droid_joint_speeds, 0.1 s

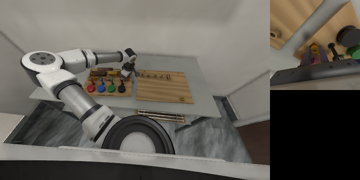R joints -62 108 105 114 90 71 67, 714 97 61, 12 14 -98, -88 48 -4, 27. Torso joints 580. Base. Head 4 56. Camera 241 5 599, 56 4 -83, 7 -100 0

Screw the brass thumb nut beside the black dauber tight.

[0.04, 0.01, 0.01, -0.03, -0.03, 0.04, 0.25, 0.62, 0.000, 0.000, 0.000, 0.00, 0.00, 0.00]
